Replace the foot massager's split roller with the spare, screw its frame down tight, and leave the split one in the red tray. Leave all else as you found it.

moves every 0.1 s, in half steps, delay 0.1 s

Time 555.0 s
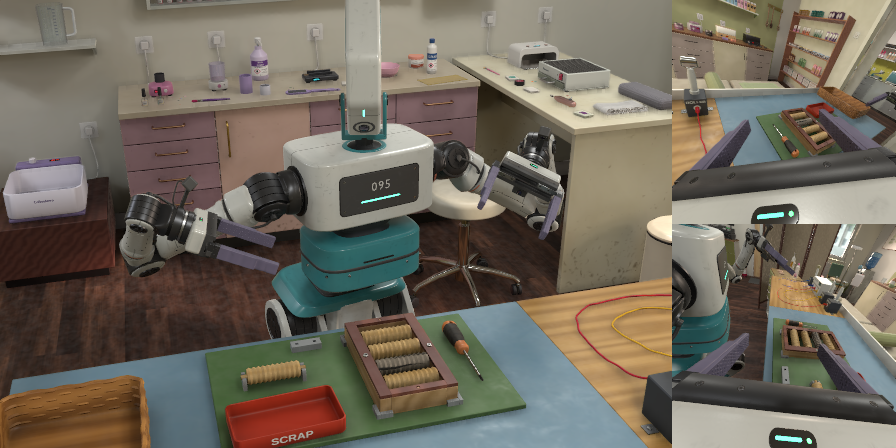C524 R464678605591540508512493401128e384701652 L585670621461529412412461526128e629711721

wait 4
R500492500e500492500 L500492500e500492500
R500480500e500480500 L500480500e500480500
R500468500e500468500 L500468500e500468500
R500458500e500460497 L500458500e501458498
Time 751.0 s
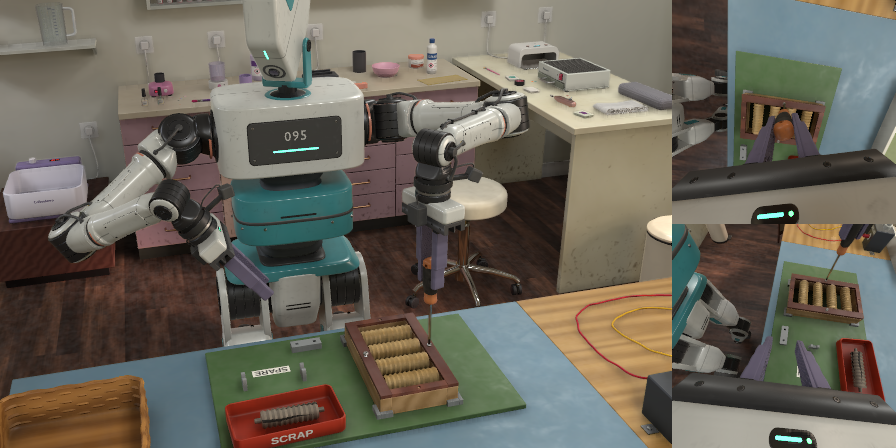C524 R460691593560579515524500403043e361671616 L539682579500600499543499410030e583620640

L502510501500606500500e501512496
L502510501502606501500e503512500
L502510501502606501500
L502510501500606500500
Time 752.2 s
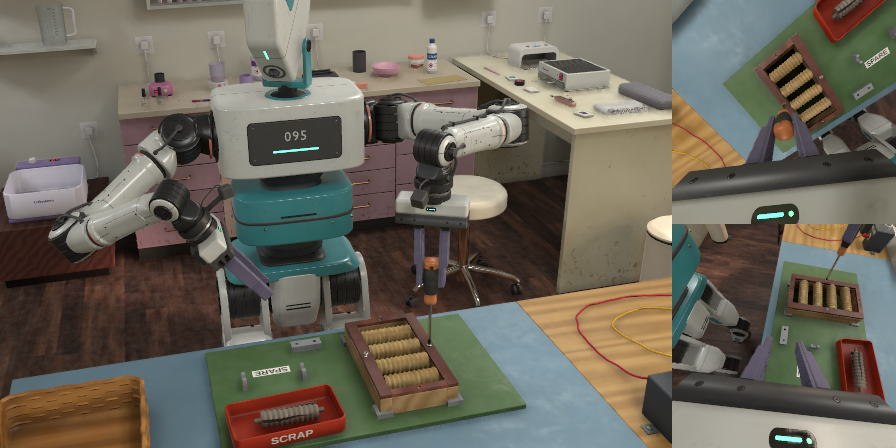C524 R460691593560579515524500403043e361671616 L539682579500600499406501533030e583625639

hold
hold
L502500501502496501500
L502492501502482501500
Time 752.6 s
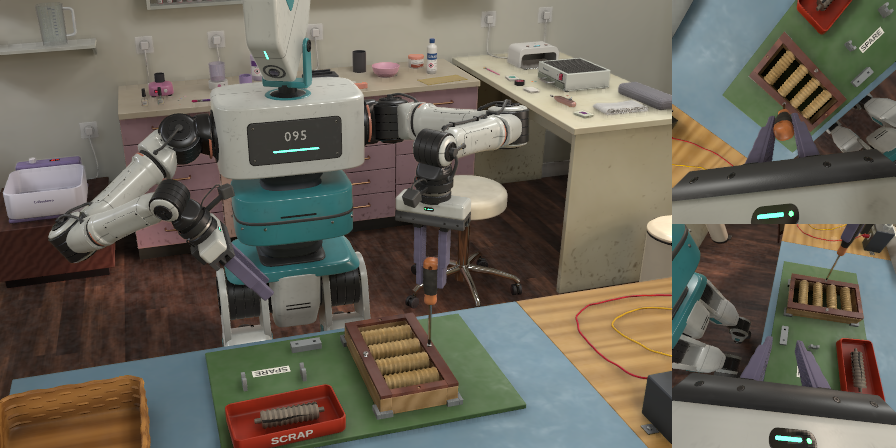C524 R460691593560579515524500403043e361671616 L539682579500600499409500541030e583625639

L502490501502446501500e497484500
L500492500501410498500
L500498500501396498500
L500500500500394500500
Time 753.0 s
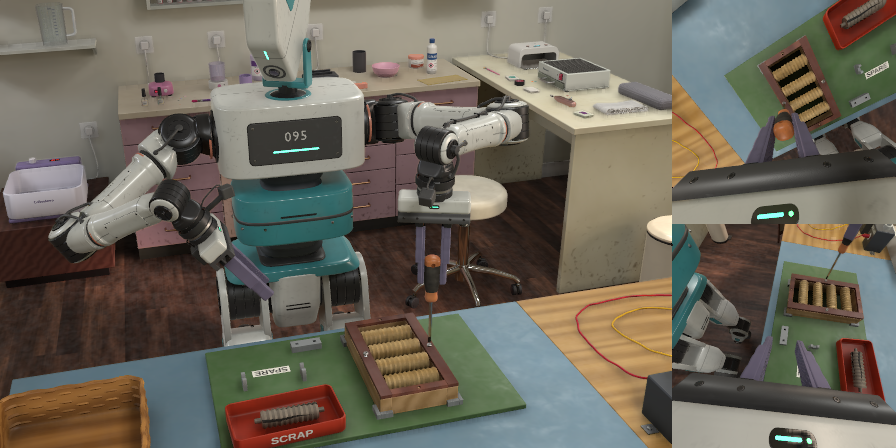C524 R460691593560579515524500403043e361671616 L539681579500600500400500502030e583623639

L500500500500392500500e500490503
L499500502500392500500
L499500502500392500500
L500500500500392500500e499492502
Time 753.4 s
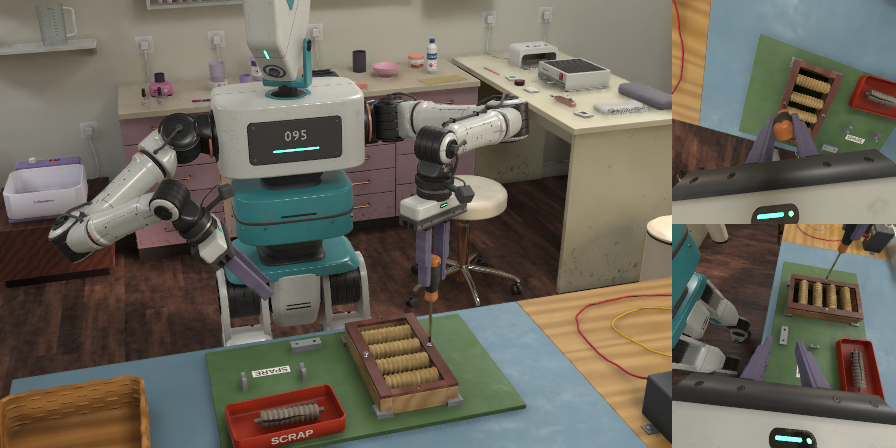C524 R460691593560579515524500403043e361671616 L539681579500600500430500428030e583622640

L500500500500392500500
L499500502500392500500
L499500502500392500500e497488500
L500500500500392500500
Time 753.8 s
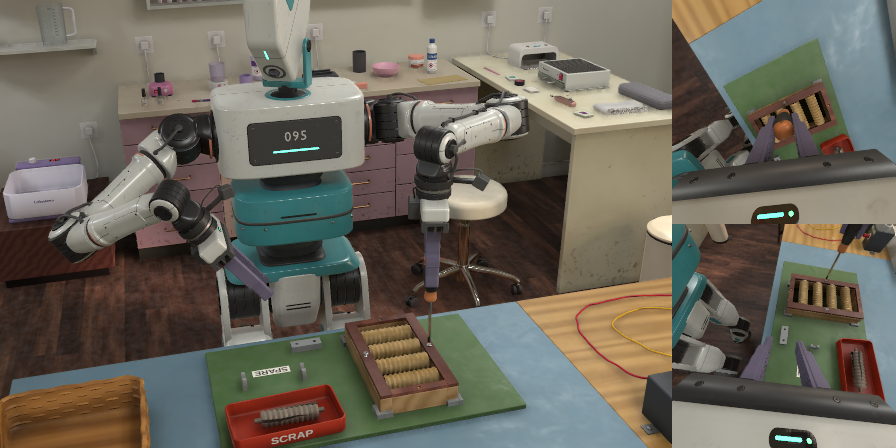C524 R460691593560579515524500403043e361671616 L539681579500600500506500400030e583621640

L498500499500392500500
L500500500500392500500e496488499
L500500500500390500500
L500498500500390500500
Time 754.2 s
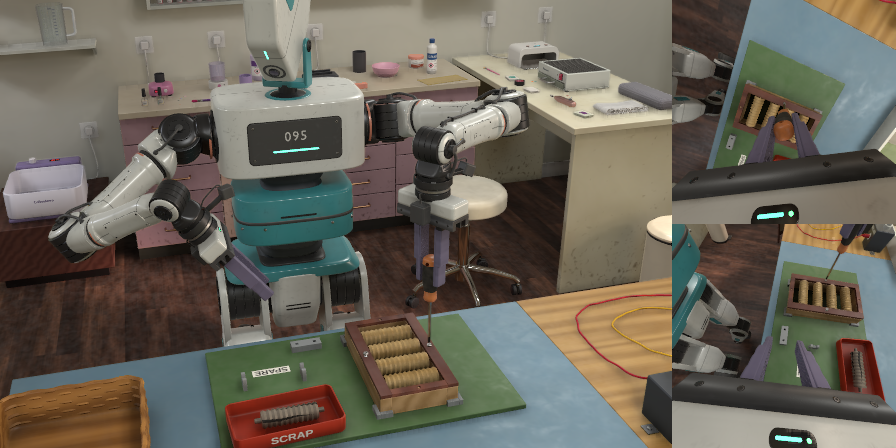C524 R460691592560579515524500403043e361671616 L539681579500600500578500437030e582618640

L500500500502392501500e496488499
L498500499500392500500
L498500499500392500500
L500500500499392502500e498488503
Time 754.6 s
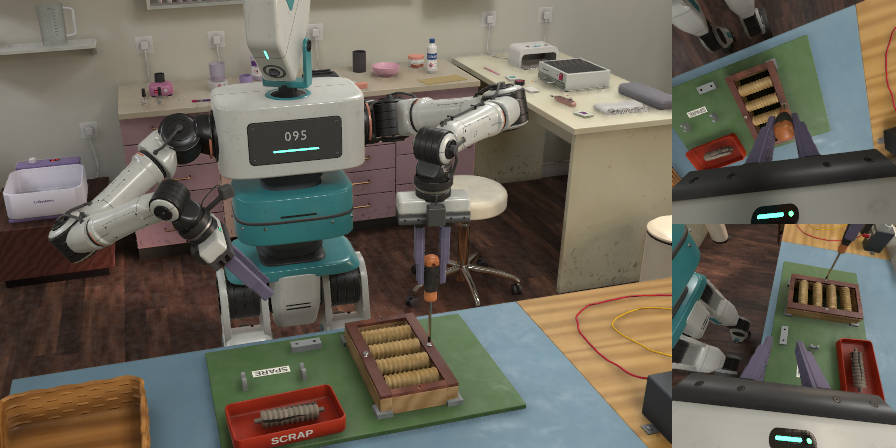C524 R460691592560579515524500403043e361671616 L539681579500600500599500516030e582615640

L501500498499392502500
L500500500500398500500
L500510500500426500500
L500518500500456500500
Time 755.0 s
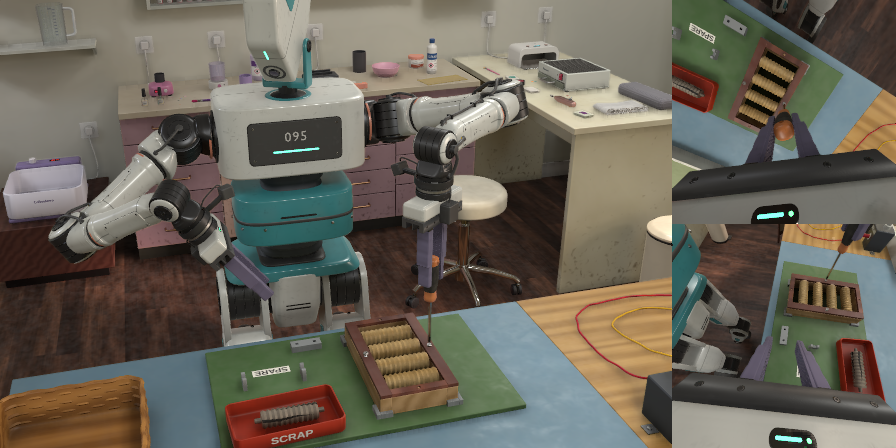C524 R460691593560579515524500403043e361671616 L539681579500600500556500583030e581613641

L500512500500480500500
hold
hold
hold
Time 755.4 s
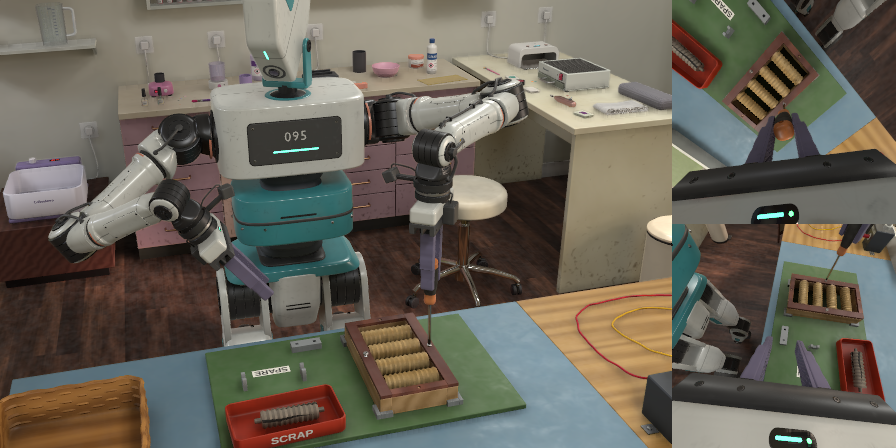C524 R460691593560579515524500403043e361671616 L539682579500600500538500593030e581614641

L502510501502544501500e502500501
L502510501500588500500
L500510500500604500500
L500510500501606498500
